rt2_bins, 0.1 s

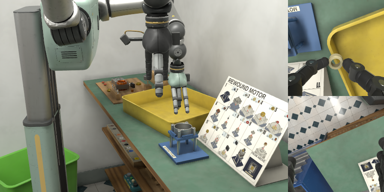R 362 -560 1227, 0 0 -100, 0 100 0, 126, tips 0 -75 145, 23 74 147, 0 74 147, -23 74 147. L 461 5 954, -1 0 -100, -14 99 0, 20, tips 0 20 145, 23 -84 142, 0 -19 146, -23 -91 139. Base. Camera 329 -1548 1528, 0 95 -32, 100 0 -3

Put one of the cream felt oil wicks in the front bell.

0 128 128 128 128 128 128 0 128 128 128 128 128 128 128 128 128 128 128 128 130 106 128 128 128 125 244 128 128 128 128 128 128 128 128 128 128 128 128 128 128 128
